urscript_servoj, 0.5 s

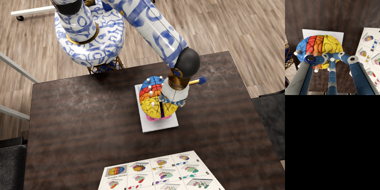R joints -25 41 11 82 -8 58 69, 517 288 970, 0 0 -100, 86 -52 0, 7, tips 0 -11 146, 9 5 146, -11 6 146. Torso joints 572. Base. Camera 709 138 1566, -38 8 -92, 27 96 -3
servoj([-0.4431, 0.7183, 0.1851, 1.4242, -0.1441, 1.0138, 1.2041])
rq_move(243)
set_thumb([0.000, -0.011, 0.146])
set_index([0.009, 0.005, 0.146])
set_middle([-0.011, 0.006, 0.146])
set_torso([0.572])
set_base([0.000, 0.000, 0.0000])

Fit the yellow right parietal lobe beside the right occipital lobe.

servoj([-0.4309, 0.7002, 0.1883, 1.4715, -0.1469, 0.9889, 1.1811])
rq_move(255)
set_thumb([0.000, 0.003, 0.138])
set_index([-0.009, -0.004, 0.134])
set_middle([0.007, -0.004, 0.134])
